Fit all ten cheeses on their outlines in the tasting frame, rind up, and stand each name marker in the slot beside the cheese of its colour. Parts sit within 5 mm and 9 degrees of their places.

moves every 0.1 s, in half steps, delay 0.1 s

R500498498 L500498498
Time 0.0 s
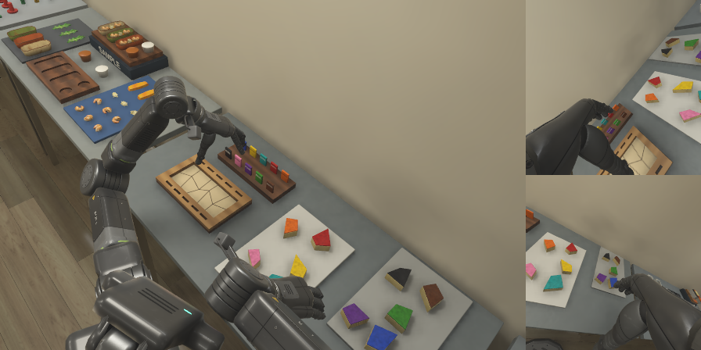C547 R526681329500600500591500542096t515488623i521606624m504606625r487607622l472604602e553629255 L488678431500600500409500458096t515512623i521394624m504394625r487393622l472396602e417688413

Rm500498500
Ri498500500m500481499r500489501l500498501
Ri496500500m500456485r500458494l502476507 L502498498
R502500498i495500500m502445462r502437467l506446496
Rm502460457r503450448l507440468
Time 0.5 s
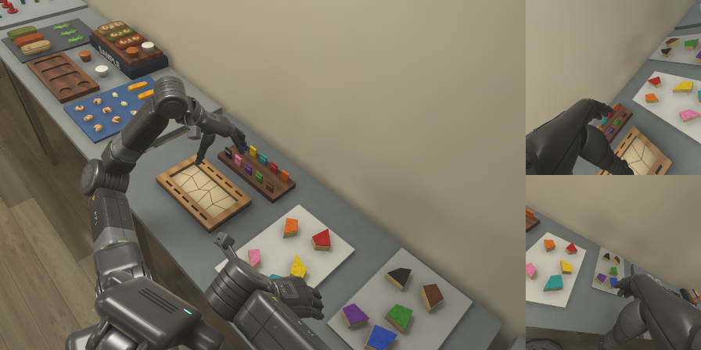C547 R526681329500600500591500542091t515488623i519605624m504583622r487589622l472597606e553629255 L488678431500600500409500458096t515512623i521394624m504394625r487393622l472396602e417688413

Ri498500500m502483470l505463455
Rr501497480l501490465
Rm500499494l500500486
Rm500500495r500501495l500501494
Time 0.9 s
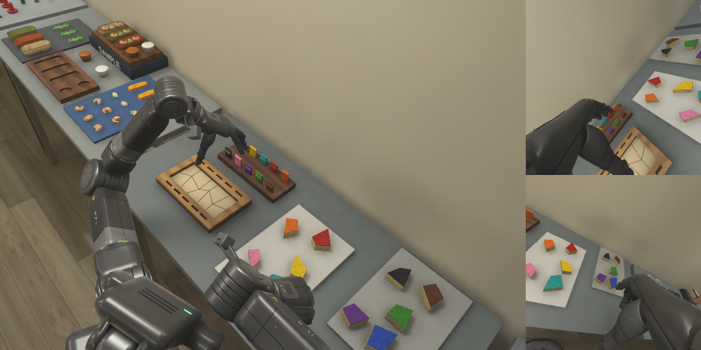C547 R526681329500600500591500542072t515488623i515605624m506543579r490539571l479538566e553629255 L488678431500600500409500458096t515512623i521394624m504394625r487393622l472396602e417688413

Lm500502500
Rr500500498 Li498500500m500519499r500511501l500502501
Rr500500499 Li496500500m500544485r500542494l502524507
Li495500500m502555462r502563467l506554496
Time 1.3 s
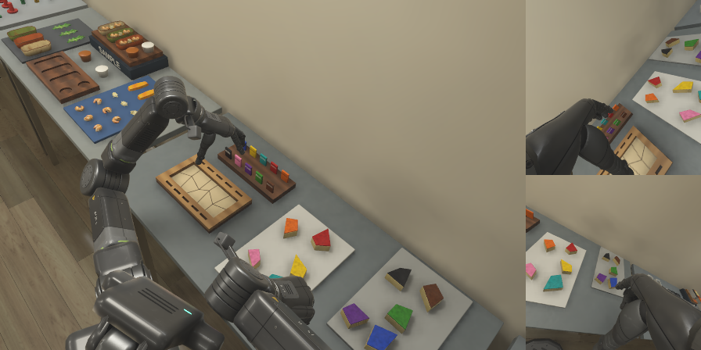C547 R526681329500600500591500542072t515488623i515606624m506543574r490540567l478539560e553629255 L488678431500600500409500458096t515512623i521394624m504400625r487396622l472396603e417688413

Lm502540457r503550448l507560468
Li498500500m502517470l505537455
Ll501510465
Lm500501494l500500486
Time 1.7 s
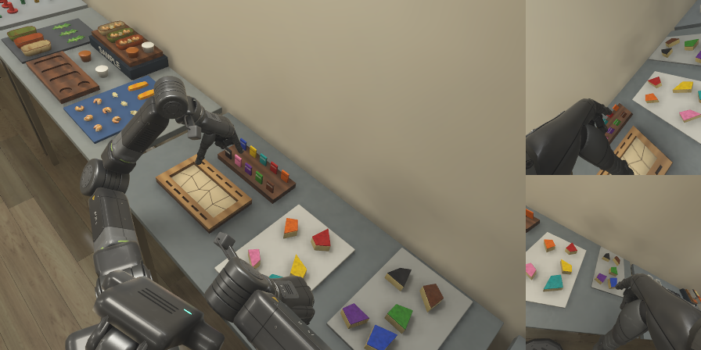C547 R526681329500600500591500542072t515488623i515606624m506543574r490540566l479539560e553629255 L488678431500600500409500458071t515512623i516396624m506456582r490461574l479462576e417688413

Lm500500495r500499495l500499494
B501502504
Lr500500498 B504508513
Lr500500499 B507517526
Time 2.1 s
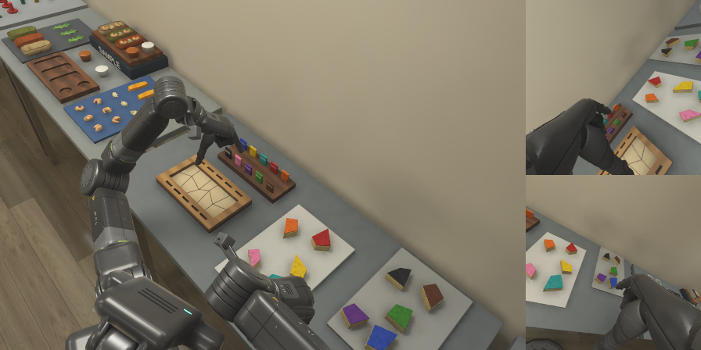C547 R526681329500600500590500543072t515488623i515606624m506543574r490540566l479539560e553629256 L488678431500600500409500457072t515512623i515394624m506457575r490460567l479461560e417688413

B511525539
B513533551
B516540562
B517545569
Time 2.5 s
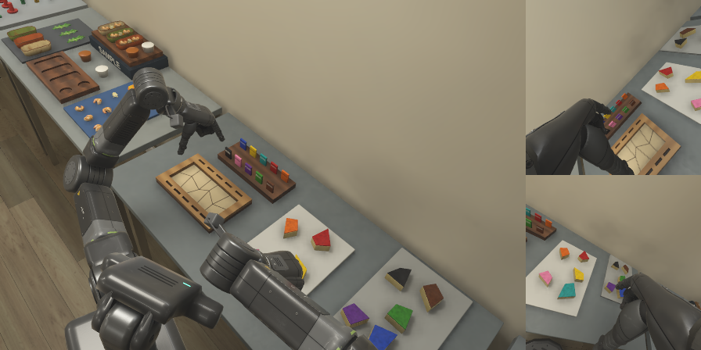C547 R521681345500600500586500552072t515488623i515606624m506543574r490540566l479539560e555629276 L472678443500600500414500448072t515512623i515394624m506457574r490460566l479461560e403688418

R500498498 B519548576
B519549578
B519550579
B518550577
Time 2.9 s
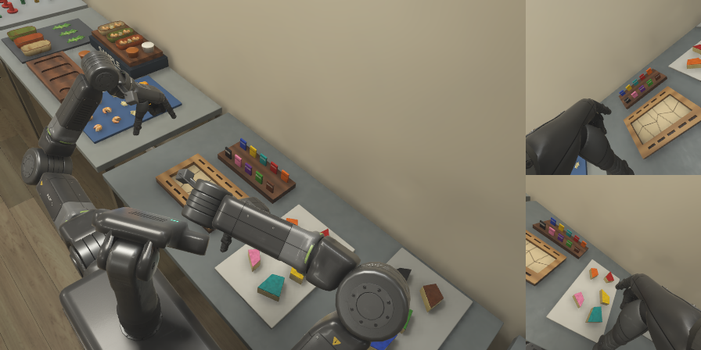C547 R504681377500600500573500569072t515488623i515606624m506543574r490540566l479539560e552629316 L436678462500600500427500431072t515512623i515394624m506457574r490460566l479461560e374688423

B518547572
B517542566
B515536558
B512530548
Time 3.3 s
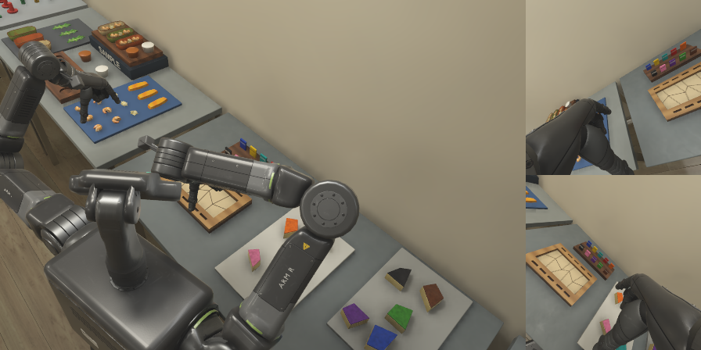C547 R481681404500600500556500583072t515488623i515606624m506543574r490540566l479539560e541629354 L396678473500600500444500417072t515512623i515394624m506457574r490460566l479461560e344688421

B509523536
B506514522
B503506510
hold
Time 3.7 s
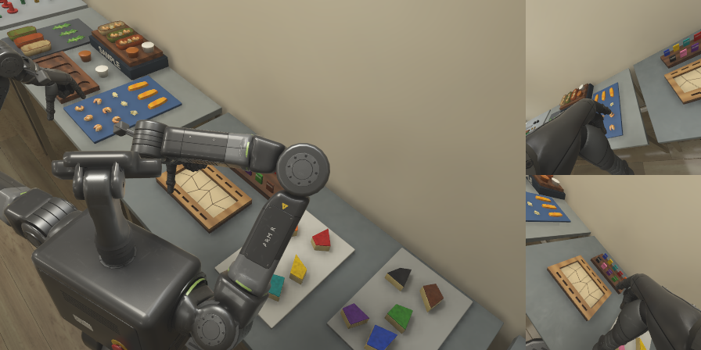C547 R467681416500600500547500588072t515488623i515606624m506543574r490540566l479539560e533629373 L374678475500600500453500412072t515512623i515394624m506457574r490460566l479461560e328688417

hold
hold
hold
hold
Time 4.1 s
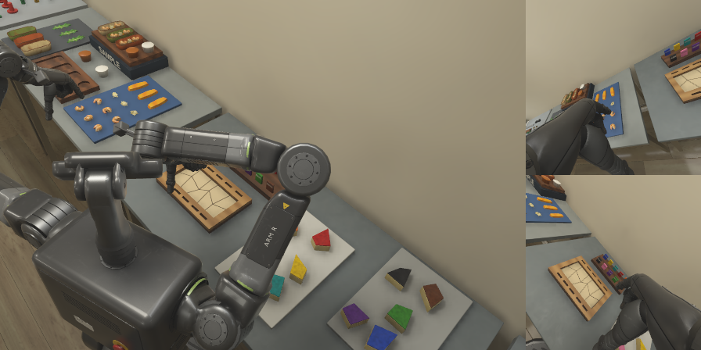C547 R467681415500600500546500589072t515488623i515606624m506543574r490540566l479539560e533629374 L375678474500600500453500411072t515512623i515394624m506457574r490460566l479461560e328688417

hold
hold
hold
hold
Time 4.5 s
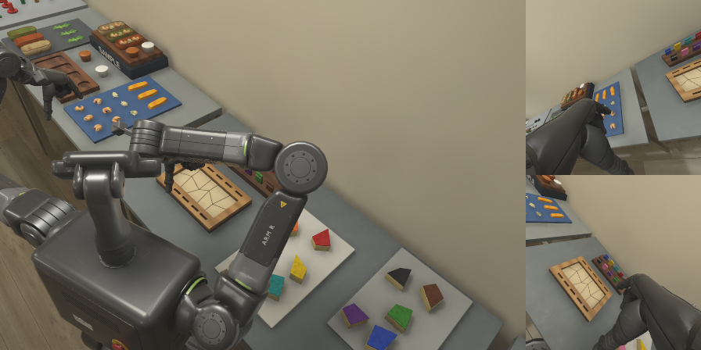C547 R466681416500600500546500589072t515488623i515606624m506543574r490540566l479539560e532629374 L374678475500600500454500411072t515512623i515394624m506457574r490460566l479461560e328688417

hold
R510504499500498500500t500503501i500498501 L508510499
R522512499500496500500t500508502i500492502 L521526497500502500500
R557524500500488500500t500511501i500488501 L552554491500506500500
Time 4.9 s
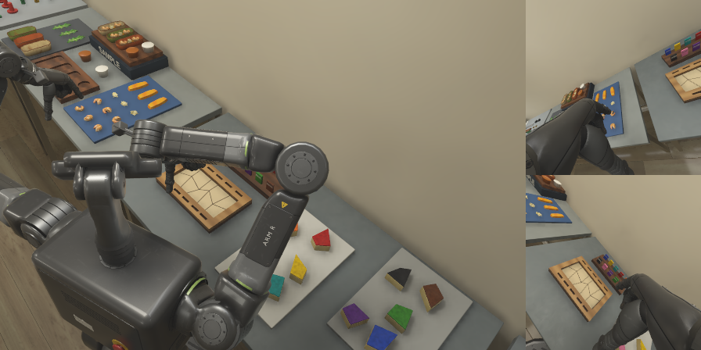C547 R467681416500600500546500589071t515488623i515605624m506543574r490540566l479539560e533629374 L374678475500600500454500411072t515512623i515394624m506457574r490460566l479461560e328688417

R589534498500482500500t500512500i500489500 L583574485500508500500
R622540497500474502500t500510500i500493499 L616586478500510500500
R638540493500470502500t500510500i500492500 L633586476500512500500
R645540490500468500500t500511500i500489500m500500499r500500499l500500499e631594399 L639588473500514500500
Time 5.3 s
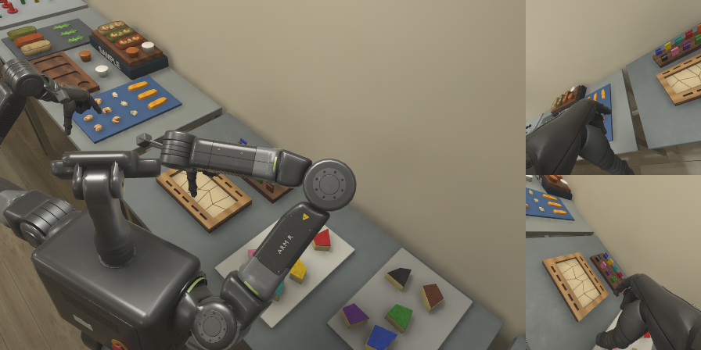C547 R481687416500600500536500593049t515502624i515590625m506543574r490540566l479539560e549638368 L388692472500600500450500414072t515512623i515394624m506457574r490460566l479461560e328693417

R645540488500468498500t500501500i500499500m500501500r499500500l501500500e614596383 L639590475500516500500
R644540484500468500500t500504500i500497500m501500500r500501500e593598368 L624590477500514498500
R646542480500466500500t500499500i500502500m500500501r500500501 L604588480500510498500
R645540478500466500500 L571568486500506498500
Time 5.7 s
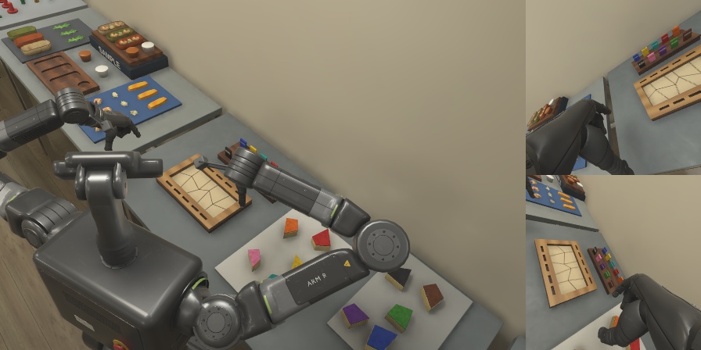C547 R509695414500600500515500599040t515509625i515584626m506544574r490540566l479539560e572657346 L414709468499600500441499419072t515512623i515394624m506457574r490460566l479461560e330681419

R645540474500468498500 L542546492500504498500
R645540472500468498500 L517520496
R642540468502468498500 L504506501
R642540466502466500500
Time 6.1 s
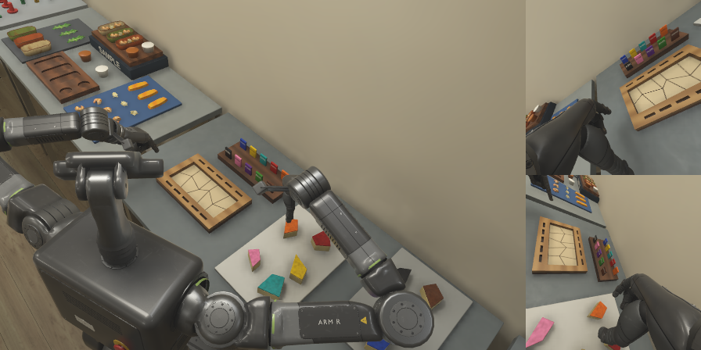C547 R537703409500600499493501600040t515509625i515584626m506544575r490540567l479539560e579674320 L424720465500600499439499421072t515512623i515394624m506457574r490460566l479461560e333671423

R645540462500466500500 L500498502
R645540460500466498500
R644540456500466498500
R640540453500466498500
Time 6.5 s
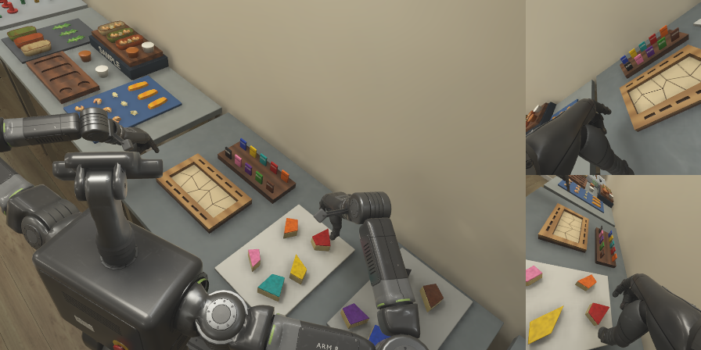C547 R565711402499600500472500596040t515509625i515584626m506544575r490540567l479539560e578682305 L424720465500600500439500421072t515512623i515394624m506457574r490460566l479461560e333671423

R640540451500466498500e502504498
R639540449500466498500e504500515
R639538447500468498500e508496529
R624540449500470498500e510504544
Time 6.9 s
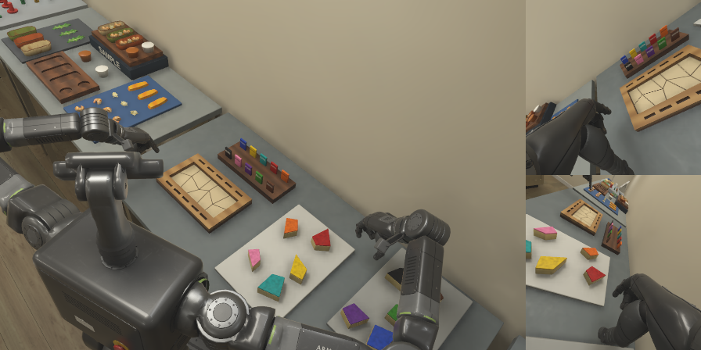C547 R592719392499600500452500587040t515509625i515584626m506544575r490540567l479539560e577684303 L424720465500600500439500421072t515512623i515394624m506457574r490460566l479461560e333671423

R605538454500476498500e510504546
R569530469498482498500
R541518482498490498500
R515508494
